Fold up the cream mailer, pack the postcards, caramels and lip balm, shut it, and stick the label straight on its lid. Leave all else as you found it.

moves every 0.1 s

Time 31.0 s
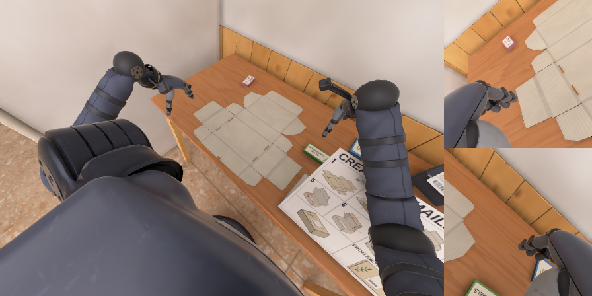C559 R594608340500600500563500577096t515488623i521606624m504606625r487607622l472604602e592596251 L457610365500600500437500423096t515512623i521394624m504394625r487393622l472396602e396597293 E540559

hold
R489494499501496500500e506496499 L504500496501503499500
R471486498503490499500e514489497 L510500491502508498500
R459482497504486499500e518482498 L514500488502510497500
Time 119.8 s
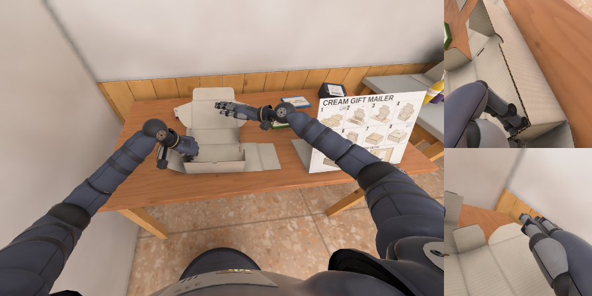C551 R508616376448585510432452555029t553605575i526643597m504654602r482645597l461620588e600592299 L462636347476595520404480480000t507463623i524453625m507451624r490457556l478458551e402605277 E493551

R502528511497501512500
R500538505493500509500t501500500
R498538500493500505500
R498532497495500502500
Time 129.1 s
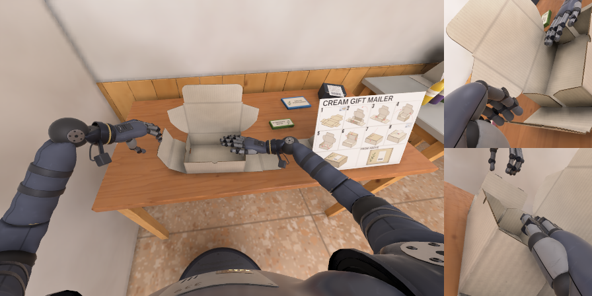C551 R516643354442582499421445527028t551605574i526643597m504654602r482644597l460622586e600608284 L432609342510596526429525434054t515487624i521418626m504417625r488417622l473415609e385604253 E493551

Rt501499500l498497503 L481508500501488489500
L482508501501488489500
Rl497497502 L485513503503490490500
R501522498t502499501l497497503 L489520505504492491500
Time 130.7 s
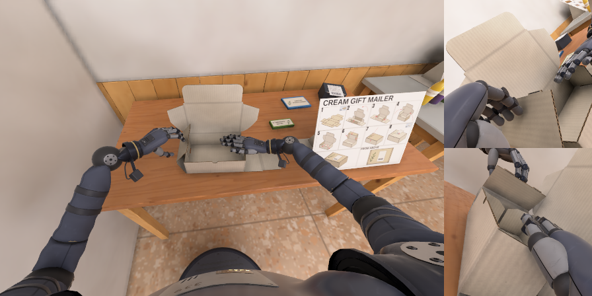C551 R516643354443582499421445526028t550606574i526643597m504654602r482644597l460624584e600608284 L456617348541582540441557443056t515489625i521418625m504417625r488417622l472415609e400619245 E493551

Rt499501500l497494506 L522511507499518500500
Rt499500500 L518512507498518501500
L513512507498518502500
Rt501499501 L510513506498519503500
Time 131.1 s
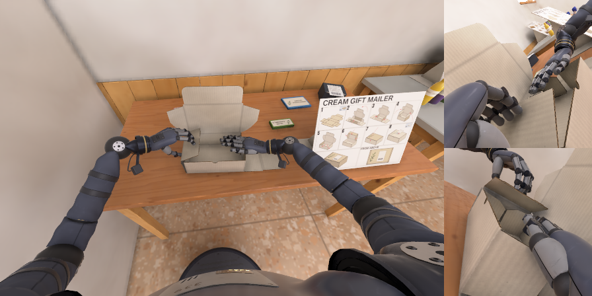C551 R516643355442582500421444526027t548606574i526643597m504654602r482644597l461622587e600608284 L463621349549583526426555461058t515489625i521417625m504417625r488417622l472415609e401617256 E493551

Rl496497502 L508512505498518504500
L506511505497518505500
Rl495497501 L505510504497517507500t500498500r500502500l500503500
Rl495497501 L505509504498516507500t501491500i500504500m500502500r500505500l500505500
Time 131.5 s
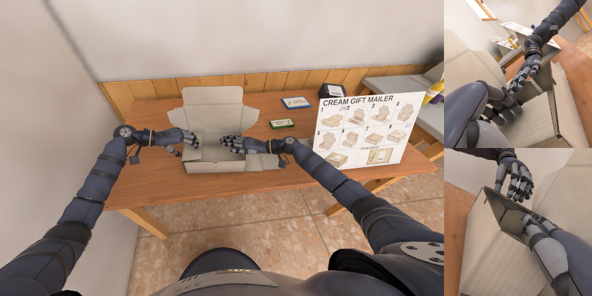C551 R516643355442582500421444526028t549606574i526643597m504654602r482644597l461622587e600608284 L465625349546588511414548481059t515490624i521417626m504417625r488418622l472417609e403612268 E493551

Rl495497500 L504509503498514506500
Rt502499500l495498499 L503508503498511505500
Rl496499499 L502506504499506503500t500494499i500503500m500504500r500503500l500503500
Rl498500498 Lt500494499i500504500m500504500r500503500l500503500
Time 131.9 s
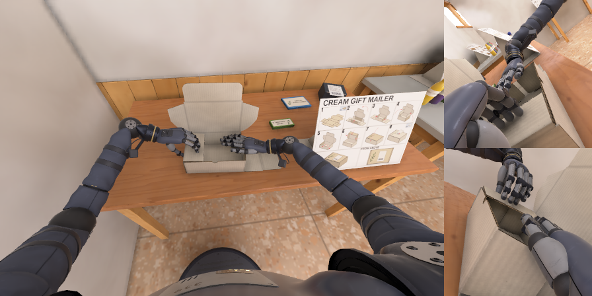C551 R516643354443582498421445527028t550605574i526643597m504654602r482644597l457622584e600608284 L465626348543590504410543493051t516485624i521420626m504419625r488423622l472421609e405609274 E493551

Rl499502497
Rl500498502 Lt499495500i500502500
R501521498t500501500 Lt499497500i500500499m500501500
Rt499501500l501497505 Lt499498500i500499500
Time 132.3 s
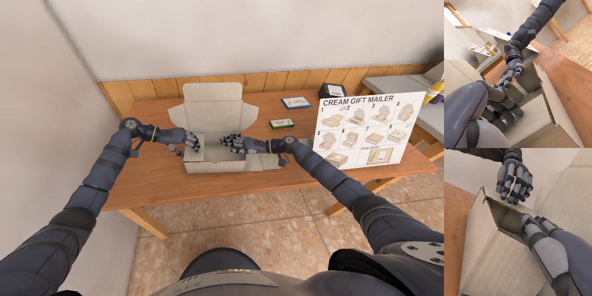C551 R516644354443582497421446528028t552605574i526643597m504654602r482644597l458623582e600607285 L465626348542590504410543493050t516485624i521422625m504420625r488425622l472422609e405609275 E493551

Rt498501500l500497505 Lt499499500
Rt499499500l500497505
Rt500499501 Lt499499500
R500521499l500496504 L501504503t499499500
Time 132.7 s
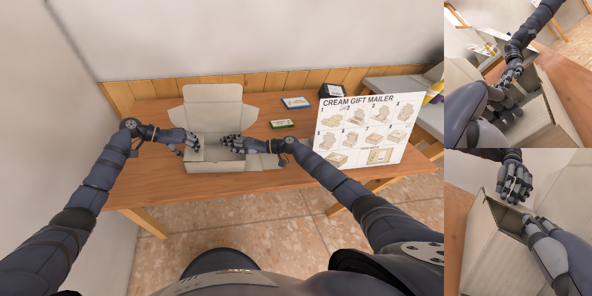C551 R516643354443582498421445528028t551606573i526643597m504654602r482644597l460624584e600608284 L465626348542590504410543493051t516486624i521421626m504420625r488425622l472422609e405608275 E493551

Rt500500501l499497503 L501505503498501501500t499493500i500503500m500501500
Rl499496504 L500507503494503503500
Rt498500500l499496504 L499509504491503504500t500492500i500504500m501503500r500502500l500502500
Rt499500501l499496505 L500512504490501506500m501504499
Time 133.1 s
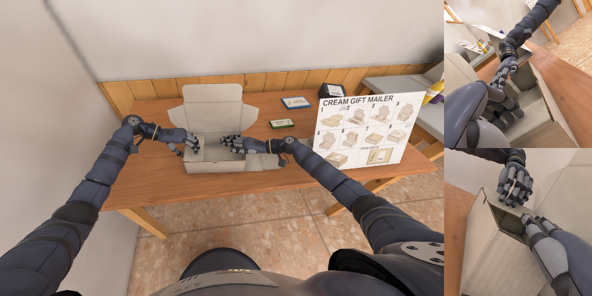C551 R516643354443582497421445528028t550606574i526643597m504654602r482644597l461622585e600608284 L465628348539592495408538493045t515482624i521424626m504421625r488424622l472423609e406607278 E493551

L500513503489501507500t501494499i500504499m500505499r500502499l500504500
Rt499500501l498498503 L500513502488501507500t501494499i500504499m500505500l500504500
Rt500499500l498496504 L499514502487501507500t501494499r500501500
Rt501499500l498497504 L499514503487501506500i500502500m500503500l500502500
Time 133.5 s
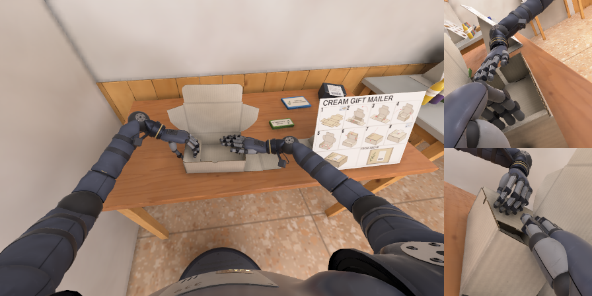C551 R516643354443582498421445528028t550606574i526643597m504654602r482644597l460622586e600608284 L464632347530593478405528490036t515477624i521428625m504426625r488425621l472428609e408603283 E493551

Rt501499500 L499513503488500505500i500502500m500503500r500501500l500502500
Rt500500501 L499512502489500505500t500497500i500502500m500503500r500502500
Rt499501500l498497503 L499509502491501504500t500496500i500503500m500503500r500503500
Rt498501500l498496504 L500506503t499495500i500503500m500503500
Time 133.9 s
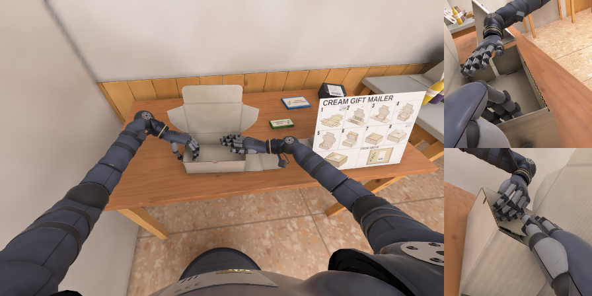C551 R516643354443582498421445527028t551606574i526643597m504654602r482644597l461623585e600608284 L463635346524590465403521488030t515474624i521431625m504428625r488427622l472428609e412600288 E493551

Rt499500500 Lt500494499i500504500m500504500r500503500
Rt500499501 Lt500492498i500504499m500504499r500503499l500502500
Rt500499501 Lt500491498i500505499m500505499r500503499
Rt500500501 Lt500490498i500505499m500505499r500503499l500502500
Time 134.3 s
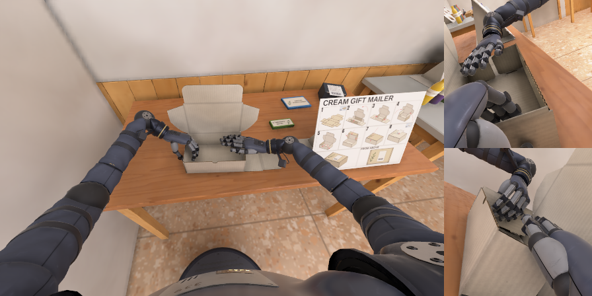C551 R516643354443582498421445527028t550606574i526643597m504654602r482644597l461623586e600608284 L463635346524590465403521488025t515472623i521434624m504431625r488429621l472429609e412600288 E493551

Lt500489497l500502500
Lt500488497i500505499m500505499r500502500
R502522499t501499500 Lt500486497i500506499r500502500l500502500
Rl498498502 L500504504497500500500t500485496m500506498
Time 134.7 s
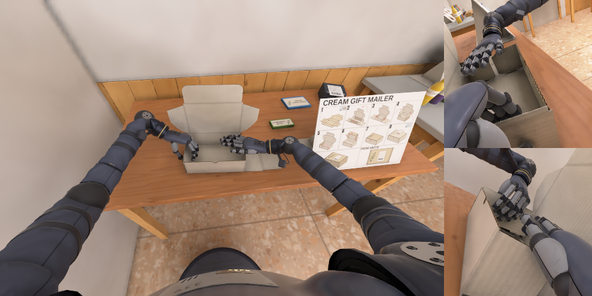C551 R516643354443582498421445527028t551605574i526643597m504654602r482644597l460623586e600608284 L463635346524590465403521487023t515471624i521435625m504432625r488430621l472430609e412600288 E493551

Rt502499500 L499506503494500501500t500484495i500507498r500503500l500502500
Rt500500501 L498507503t500483495i499508498m500507498l500503500
Rt499500500 L497506502498500501500i499509498m501507498r500503500
Rt499500500 L497507501t500483495i499510497m501508498r500504499l500503500
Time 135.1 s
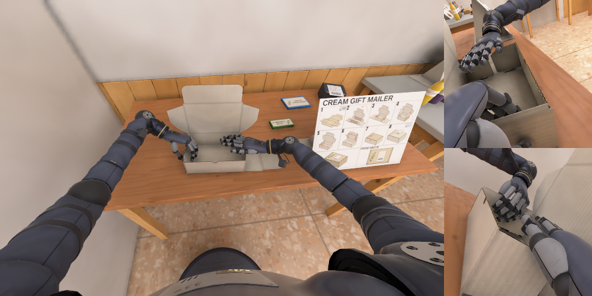C551 R516643354443582498421445527028t551606574i526643597m504654602r482644597l460623585e600608284 L462636346523589461403520487019t515468623i520436625m504433625r488431621l472431609e413599290 E493551

R500522500t501499500 L496509500t500483495i500511497r500505499
Rt500500501 L497509500t500482494i500512496m500509497l501504500
Rl497497503 Li500513496m500509497
R500522498t498500501 Lt500483494i500513496m500509497r501504499l501504500
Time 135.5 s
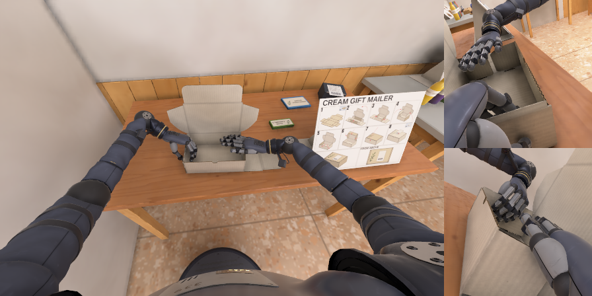C551 R516643354443582498421445527028t552605574i526643597m504654602r482644597l460623585e600608284 L462636346523589461403520487015t516465623i521437625m504435625r487433621l472432609e413599290 E493551

Rt500499500 Lt500482493i500514495m500510496r501505499
Rl498497503 L498508501t500481492l500504499
Rt500500501 Lt500480492i499514495l500504499
Rt500500501 L499508500
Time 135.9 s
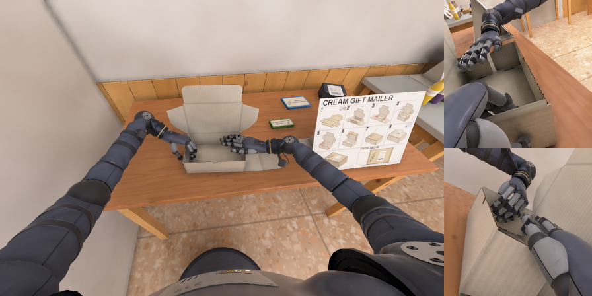C551 R516643354443582498421445527028t552605574i526643597m504654602r482644597l459623585e600608284 L461636346523589461403519488013t516464622i521437624m504436624r488434621l472433609e413599290 E493551

Rt499500500l499497503 Lt499479492i499515494m501510496r500504499l501504500
Rt500499500 L499508501
Rt500499500l499497503 Lt500478491i500516494
Rt500500501l499497504 Lt500476490i500516494r500504499l501505499
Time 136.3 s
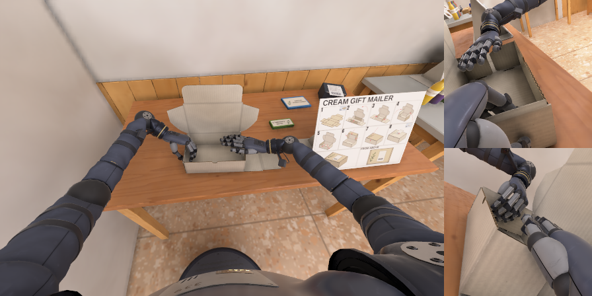C551 R516643354443582497421446528028t549605574i526643597m504654602r482644597l460622586e600608284 L461636346523589461403519488012t516464622i521438624m504436624r488435621l472434609e413599290 E493551

Rt500501500l498497504
Rl498497503 Lt500475489i499517494m500510496r501505499
R501522499t499500500l498497504 Lt500478491i499515495m500509497r501504499l501504499
R501522499t500499501 L499510501t500491497i500506498m500504499r500501500l500501500
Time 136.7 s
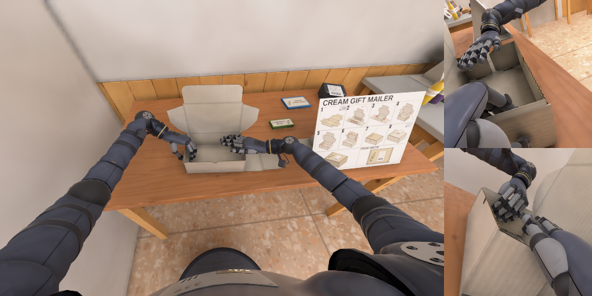C551 R516643354443582498421445527027t551606573i526643597m504654602r482644597l459624584e600608284 L461636346522589461403519488012t516464622i520438624m504437624r488435621l472435609e413599290 E493551

Rt501498501 L499514501t500501500i501499500m500499500r499499500l500499500
Rt500499501 L499517500t500502500i501498500m500498500r499498500l500498500
Rl499495505 L499520500r500498500
Rt499501500 L498521501
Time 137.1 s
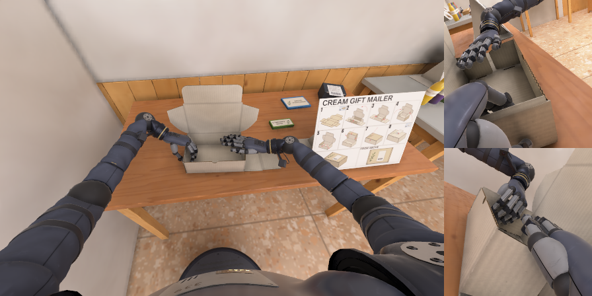C551 R516643355443582498421445527028t549606574i526643597m504654602r482644597l460623585e599608285 L462638347523590464403520488018t516467622i521436625m504434625r487433621l472433609e413600290 E493551

L498522500
L498523500r500501500
Rt501499500 L498523499i499501499m501500499
Rt502499500l499498503 L498523499t499497499
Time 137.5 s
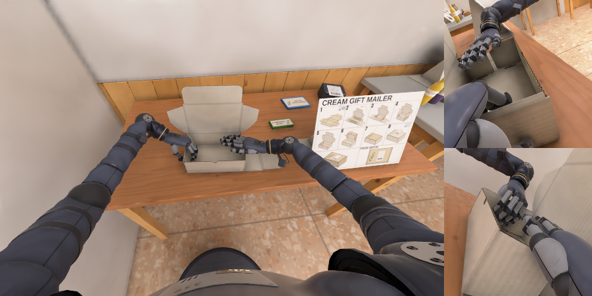C550 R516643355443582497421445528027t549606574i526643597m504654602r482644597l460622586e599608285 L462639348523592468403521489018t517468623i521436624m504434624r487433621l471433609e413600289 E493551

hold
Rt501499501l499498503 Lt498497499l502499500
Rl499497503 Lt498503501i500496501m499497501r500499501
Rl499496504 Lt499499501i500499501m499499501r500503501l501500500
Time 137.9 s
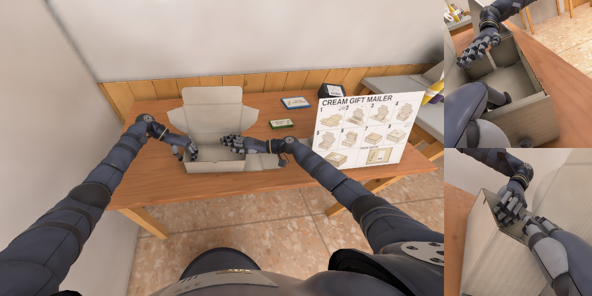C551 R516643355442582498421445527028t548606574i526643597m504654602r482644597l461624584e599608285 L462640348523592468403520489021t515469623i521434624m504433624r487433622l472432609e413601289 E493551

Rt501500500 Lt500492499i500503500m500501501l501500500
L497519498t501485496i500507498m500504499
R499523499l498497503 Lt501490497i500504499m500502499r500503499l501500500
Rl497497502 L497517498t502485495i500505499m500502499r500504499
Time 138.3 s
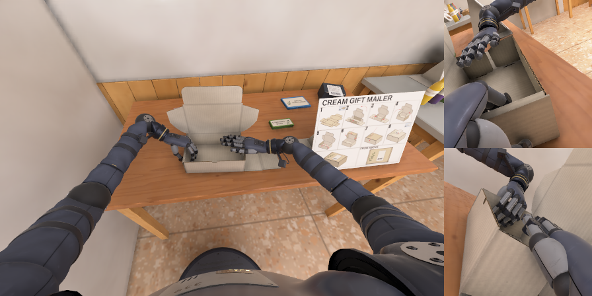C551 R516643355442582499421445526027t549606574i526643597m504654602r482644597l461623586e599608285 L461640348522592468403520490016t515467623i521437624m504436624r487436622l472432609e413601289 E493551

L498511498t503473488i500512496m500505498r500504498l501501500
Rt501499500l497497502 L498505499t505465481i500516493m500508497r501505498l501502500
Rl497497501 L498502499r501502499
L499499500t507464481i499513495m500506499r501503499l501502500
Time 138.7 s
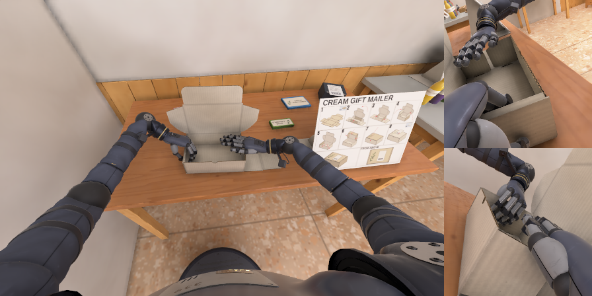C551 R516643355442582499421445526028t549606574i526643597m504654602r482644597l461623586e600608284 L461639346520591464402518490007t514463622i521442623m504441622r488440620l472434609e413600289 E493551

Rl497497501 L499499501i499515495m500506499l501502500
Rt501500501l497497501 L499499502t507465481m501507498l501503500
Rt501500501l497498500 Lt508464480i499516494m501507498
Rl497499499 Lt508463480i499517493r500501500l500503500
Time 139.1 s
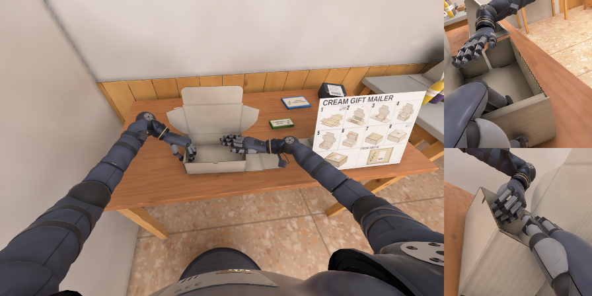C551 R516643354442582499421445526028t550606574i526643597m504654602r482644597l461623585e600608284 L461638345520590462402517490004t513462622i520444624m505443623r488442620l472436609e413600289 E493551

Rl497499498 Lm500507497
Rt501499500l497500498 L498502504t508462479i499518492m500508497l500503500
Rt502499500l497500498 Lr500501500
Rl499499498 Lt508462478l500503500
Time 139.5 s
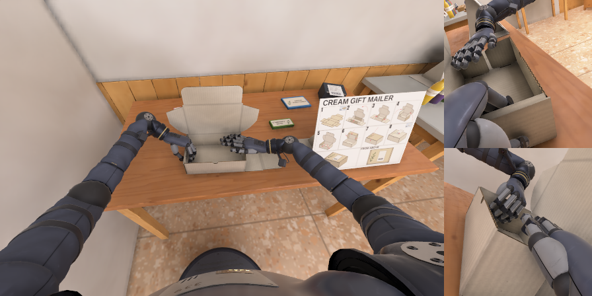C551 R516643354443582496421446529028t551605574i526643597m504654602r482644597l458624582e600607284 L461638345520590462402518490004t514462623i521444624m504444623r488442620l472437609e413600289 E493551

Rt500500501l499499499 Lr500502500
R500521498498499501500l500499500
Rt498500500l500500501
Rt499499500
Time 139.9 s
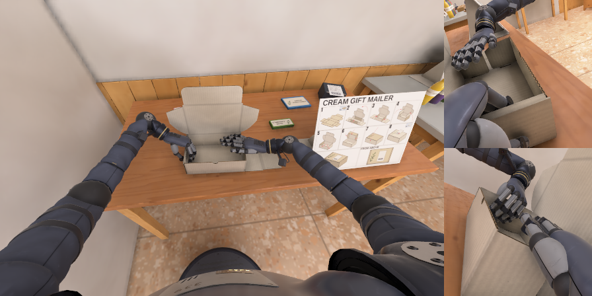C551 R516644354443582495421446529028t552605574i526643597m504654602r482644597l459623582e599607285 L461638345520590462402518490004t514462623i521444624m504444623r488443620l473439609e413600289 E493551

Rl500499502 L498503504t505475489i499511496m500505498l499501500
Rt499500501l500499503 L498507503t501495499i500502500m500501500r500501500l499500500
Rt500500501 L498511503t500501500i500499500m500499500r500499500l500499500
Rt501500501l500498503 L498515503t500502500i500497500m500497500r500497500l500497500
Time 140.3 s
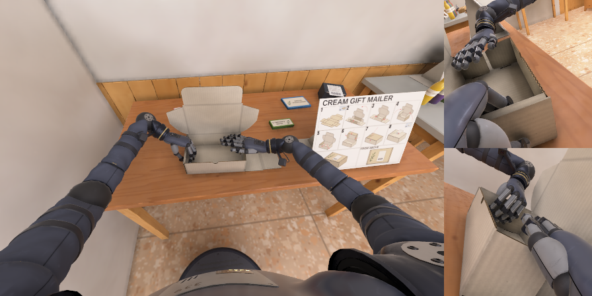C551 R516644355443582496421446528028t550606574i526643597m504654602r482644597l459625582e599607286 L461639346521590463402519490008t514465624i521443624m504443624r488443620l472438609e413600290 E493551

Rt499500500 L498517503t500502499i500496500m500496500r500495500l500496500
Rl500498503 L498519503r500498500l500497500
R500521499l500498503 L497521502i500501500m500499500
Rt500500501 L497522502i500502500m500501500
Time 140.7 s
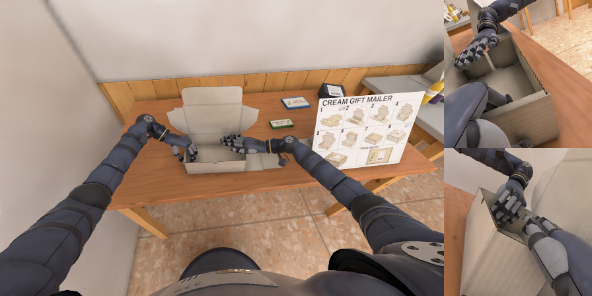C550 R516644355443582496421446528027t548606573i526643597m504654602r482644597l459624583e599608286 L462640347523592467403520490013t514468623i521441624m504440624r488440620l472434609e413601289 E493551

R499518499 L497523501t500501501i500497501m500497502r499498501
R499510499l500497504 Lt501497500i499499500m500498501r499502501
R499501500l500497504 Lt502492498i499501499m500499500l500501500
R498492500t501499501l500497504
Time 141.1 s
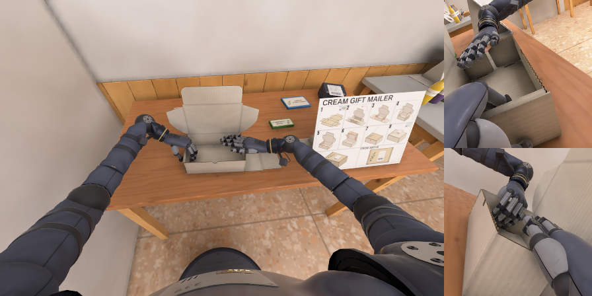C551 R516642353443582495420447528027t549606574i526643597m504654602r482644597l459622586e600607285 L462640347523592470403521490013t515467623i521441624m504439624r487441621l472434609e412601287 E493551

R498483500t502499500l501497503 Lm500501500r500502500
R499474498t504499500l501501500 Lt501493498i500502500m500501500
R500470495t505499500l501502498e516485499 Lt501491498i500503500m500502500l501501500
R499467493t504499500l500502497 Lt501492498i500502500
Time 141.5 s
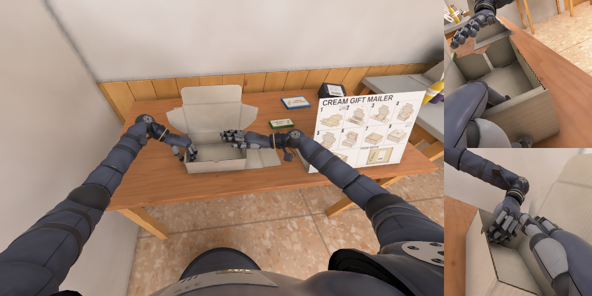C551 R516630350442582495421446529029t554605574i526643597m504654602r482644597l460622587e605603284 L462640347523593470403521490009t515465623i521442624m504440624r487443621l472435609e412601287 E493551

R499471493t502499500l500502497 L496521497t500494499i500501500
R499485497t501500500l500502497 Lt500497499r500501500
Lt500499500i500499500m500499500
Lt501500500
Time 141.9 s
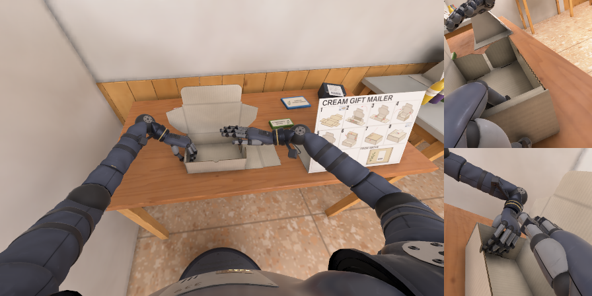C551 R516623348442581495421446529030t556604574i526643597m504654602r482644597l461621588e609599283 L462640347523592469403521490010t515465623i521441624m504440624r487443621l472435609e412601288 E493551

Rt498501500 L496521497t500500501i500498501m500498501
Rt496501500 Lt500501501
Rl499502497
R498503505t500499500 Lt500499500i500501500m500501500r500502500
Rt503499500
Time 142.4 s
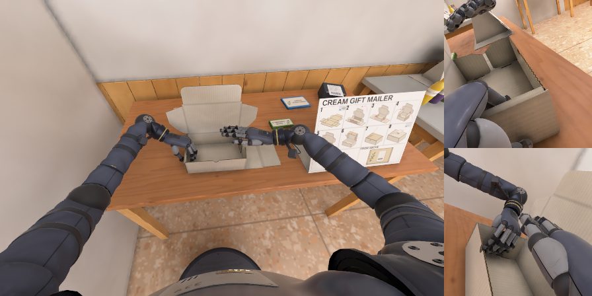C551 R516623348442581495421446529029t552605574i526643597m504654602r482644597l461621588e608600284 L462640347523592469403521490013t515467624i521440625m504439625r487443621l472435609e412601288 E493551

hold
Lr500501500
Lt500499500
hold
L498516496488497501500t500500499i500499500r500499500l501500500
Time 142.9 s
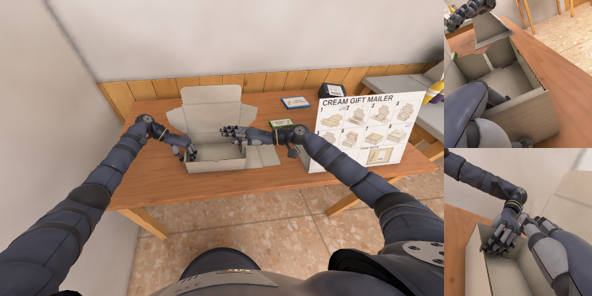C551 R516623348442581494421446529030t556604574i526643597m504654602r482644597l461621588e608600284 L461640348523592469403521490012t515467625i521441625m504440625r487444622l472435609e412601288 E493551

L499509496488495501500t500502500i500497500m500497500r500495500l501499500
L499506496488497503500t500504500i500495500m500496500r500491500l501498500
R500501502 L500504497490500507500m500496500l501498500
L500502498492502509500l501498500
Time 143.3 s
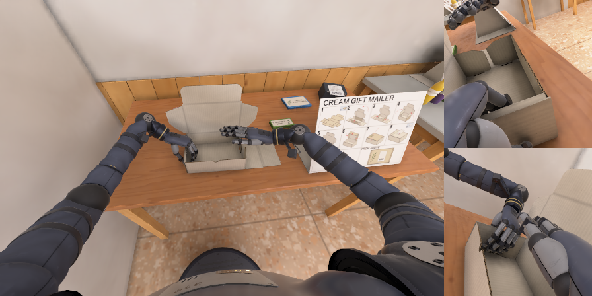C551 R516623348442581494421446529030t556604574i526643597m504654602r482644597l461621588e609600283 L462639346519592465402515486019t515470625i521437625m504436625r487436622l472433609e412601287 E493551

R500501501 L501500498493503509500
L499501498494503507500
R501501500 L493502498
L482502497r501500499
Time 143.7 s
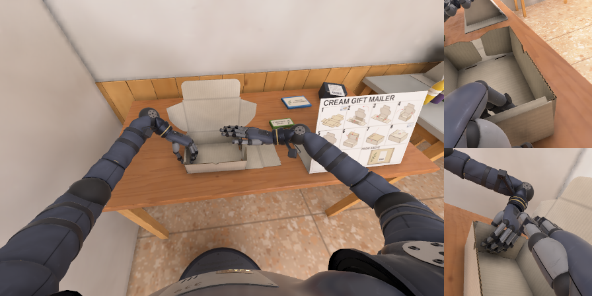C551 R516624348442581494421446529030t556604574i526643597m504654602r482644597l461621588e608599282 L460638345509591460401505488021t515471625i521435625m504435625r487435622l473432609e413598289 E493551

L473502495498498500500
R498501500 L470503495
L470503495499498500500
L476503496
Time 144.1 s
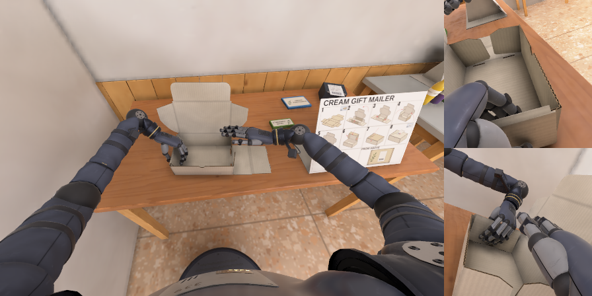C551 R516624348442581494421446529030t556604574i526643597m504654602r482644597l461621588e609600282 L451638343510591460401505487021t515471625i521436625m504435625r488434621l473432609e407598286 E493551

L483502497498499500500
L490502498
L496503499
Lr499501500
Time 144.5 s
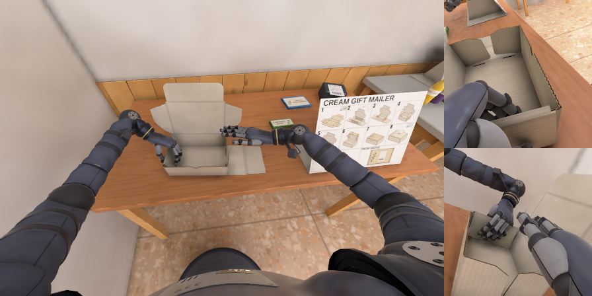C551 R516624348442581494421446529030t556604574i526643597m504654602r482644597l461621588e609600282 L445638342510591460401505486022t514472625i521436625m504435625r488434621l473432609e405598285 E493551

Lr499502500
R499501501
R489508501 L498503500499499499500t501499499
R476518502500501500500 L498503500499500498500r500501500
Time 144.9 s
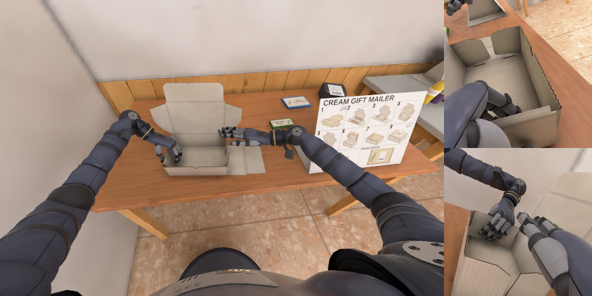C551 R512626348442581494421446529030t556604574i526643597m504654602r482644597l461621588e607601283 L445638343511591460401506486022t515472624i521436625m504435625r487435621l473432609e405598285 E493551

R469524503499502500500 L497503500499500497500
R468525504 L497503500499500497500t501499500r501501500
R472523503500502500500 L498503499498500497500
R477521502e484509505 L498502499498500497500
